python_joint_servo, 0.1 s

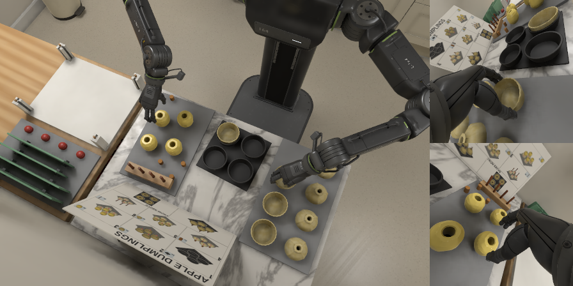R joints 112 70 -123 121 57 -54 63, 501 -288 96, 0 0 -100, 100 0 0, 64, tips 13 1 104, 20 78 106, 5 78 105, -8 34 56, -17 32 50. L joints 74 60 -84 106 84 -48 -6, 521 194 60, 0 0 -100, -64 77 0, 71, tips 13 0 105, 20 -82 106, 5 -83 105, -8 -33 51, -18 -33 46. Torso joints 652. Base. Camera 839 145 1017, -31 -20 -93, -44 90 -5
right.servo_j([1.963, 1.230, -2.154, 2.109, 0.988, -0.947, 1.098])
right.gripper.move(0.064)
right.move_thumb(0.013, 0.001, 0.104)
right.move_index(0.020, 0.078, 0.106)
right.move_middle(0.005, 0.078, 0.105)
right.move_ring(-0.008, 0.034, 0.056)
right.move_little(-0.017, 0.032, 0.050)
left.servo_j([1.297, 1.052, -1.459, 1.846, 1.464, -0.840, -0.104])
left.gripper.move(0.071)
left.move_thumb(0.013, 0.000, 0.105)
left.move_index(0.020, -0.082, 0.106)
left.move_middle(0.005, -0.083, 0.105)
left.move_ring(-0.008, -0.033, 0.051)
left.move_little(-0.018, -0.033, 0.046)
torso.move(0.652)
base.move(0.000, 0.000, 0.000)

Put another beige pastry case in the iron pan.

right.servo_j([1.960, 1.230, -2.156, 2.108, 0.983, -0.944, 1.101])
right.move_index(0.020, 0.077, 0.106)
right.move_middle(0.005, 0.077, 0.105)
right.move_little(-0.018, 0.033, 0.049)
left.servo_j([1.365, 1.025, -1.466, 1.941, 1.410, -0.897, 0.053])
left.gripper.move(0.056)
left.move_thumb(0.013, -0.005, 0.106)
left.move_index(0.020, -0.079, 0.106)
left.move_middle(0.005, -0.080, 0.105)
left.move_ring(-0.008, -0.033, 0.049)
left.move_little(-0.018, -0.034, 0.044)
torso.move(0.653)
